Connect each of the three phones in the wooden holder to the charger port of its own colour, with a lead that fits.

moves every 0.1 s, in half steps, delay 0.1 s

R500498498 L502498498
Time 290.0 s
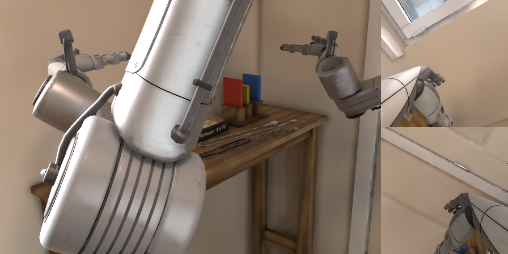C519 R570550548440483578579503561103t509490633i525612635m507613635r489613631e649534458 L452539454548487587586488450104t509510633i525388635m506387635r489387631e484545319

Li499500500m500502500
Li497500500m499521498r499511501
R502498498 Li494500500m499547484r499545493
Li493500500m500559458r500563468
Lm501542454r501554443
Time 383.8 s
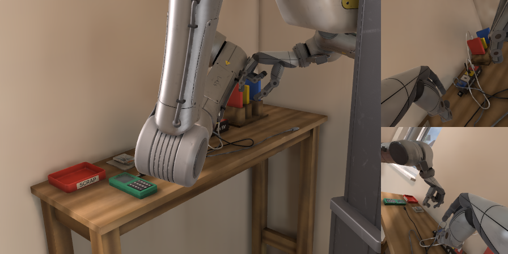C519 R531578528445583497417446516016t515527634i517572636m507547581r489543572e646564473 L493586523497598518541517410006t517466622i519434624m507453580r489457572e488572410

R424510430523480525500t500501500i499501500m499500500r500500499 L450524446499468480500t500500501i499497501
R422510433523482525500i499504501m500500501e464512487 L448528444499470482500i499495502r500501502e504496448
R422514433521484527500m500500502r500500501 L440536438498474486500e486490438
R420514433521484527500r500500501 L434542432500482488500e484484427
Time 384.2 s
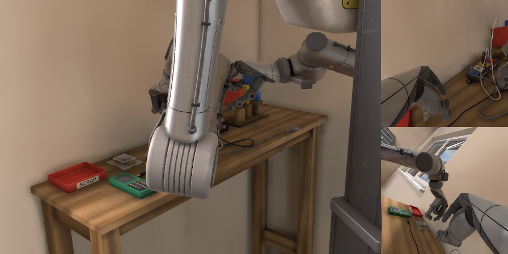C519 R514579513431573502427432493012t515530634i517571635m507547580r489543570e639567469 L482592511508598518562509422004t517464622i519435624m506453580r489456571e492572398

R424514438521484525500 L434548430500490494500e484480421
R432512442521486523500 L436550430e480476423
R447510454515490517500 L440550434e478474429
R465506467512492512500 L444546438
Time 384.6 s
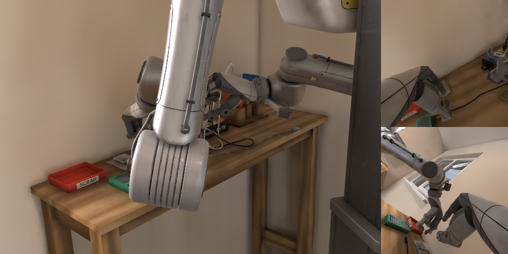C519 R497582500419558504443422474014t515529634i516572636m507547581r489543571e630568469 L467602496512598518569505428004t517465622i519435624m506453580r489457572e488567382

R483502483 L458536451
R496498496502498502500 L471524467
R504498500 L487512484
L496502494
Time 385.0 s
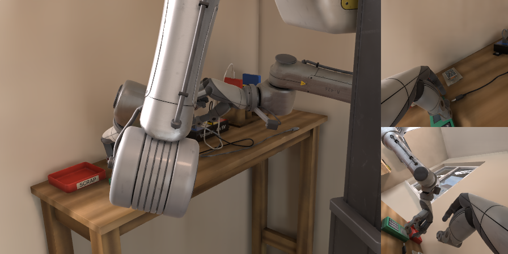C519 R491583495415553504448420468014t515529634i516572636m507547581r489543571e625569467 L458611486512598518569505428004t517465622i519435624m506453580r489457572e485563371

hold
hold
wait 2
L504498500
R504498500 L506498500
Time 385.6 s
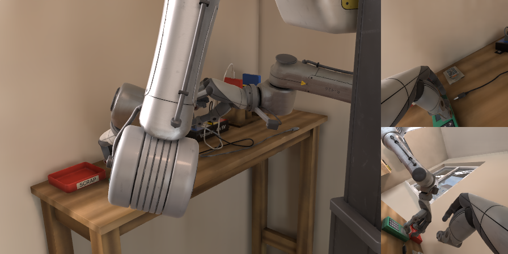C519 R491583496415553504448420468014t515529634i516572636m507547581r489543571e625569467 L457611485512598518569505428004t517465622i519435624m506453580r489457572e484563371

hold
hold
hold
L512500510
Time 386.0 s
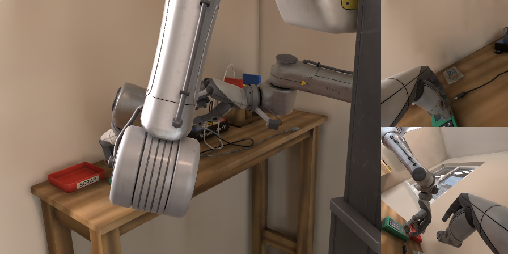C519 R492583496415553504448420468014t515529634i516572636m507547581r489543571e625569467 L457611485512598518569505428004t517465622i519435624m506453580r489457572e485563371

L523506523
L529516529
L527522527
L520524515
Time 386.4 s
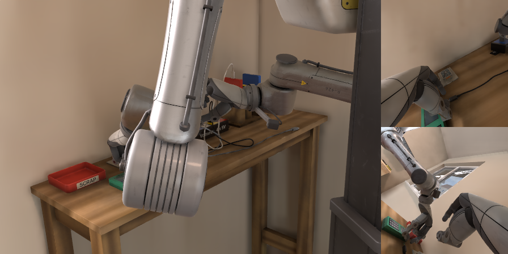C519 R492583496416553504448420468014t515529634i516572636m507547581r489543571e625569467 L462614490512598518569505428004t517465622i519435624m506453580r489457572e488565375

L508522502
L502512498
hold
hold
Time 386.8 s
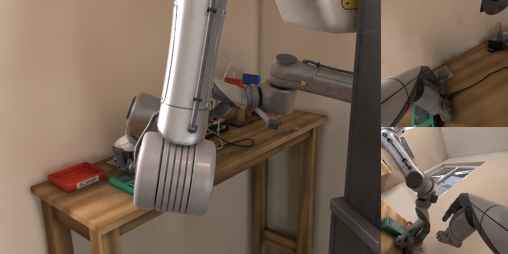C519 R492583496415553504448420468014t515529634i516572636m507547581r489543571e625569467 L463618491512598518569505428004t517465622i519435624m506453580r489457572e490567377

Lt500497500i500503500
Lt501495500i501505500
hold
Lt501495500i501505500
Lt500499499i500502499
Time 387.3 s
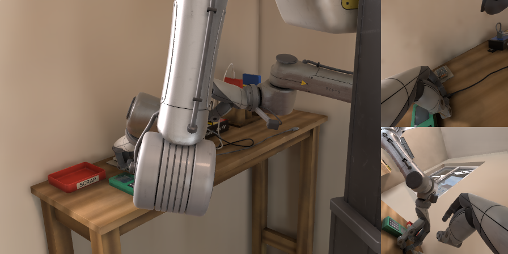C519 R492583496415553504448420468014t515529634i516572636m507547581r489543571e625569467 L463618492512598518569505428000t518461622i519438624m506454580r489457572e490567377

Lt500496498i500505497m500499498r500499498
Lt501492497i501508495m501500496r500500497
Lt501490497i502509496r500500497
Lt501491497m500500497r500500497
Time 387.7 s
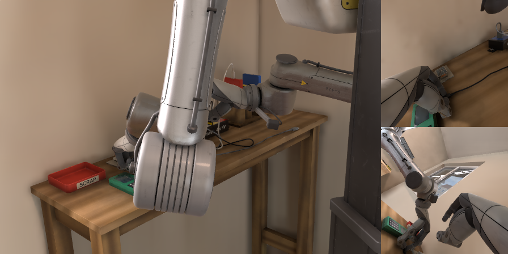C519 R492583496415553504448420468014t515529634i516572636m507547581r489543571e625569467 L463618492512598518569505428000t518460622i519439623m507453577r489457570e490567377

Lt500491497m500500497r500500497
Lt501492497m500500497r500500497
Lt500492497m500500497r500500497
Lt500492497m500500497r500499497
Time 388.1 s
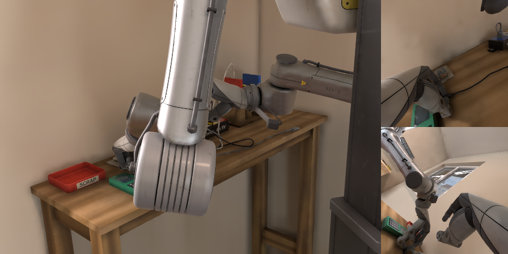C519 R492583496415553504448420468014t515529634i516572636m507547581r489543571e625569467 L463618492512598518569505428000t518459622i520439624m507453574r489457566e490567377

hold
L502496498m500500497r500499497
L502494498
L502494500
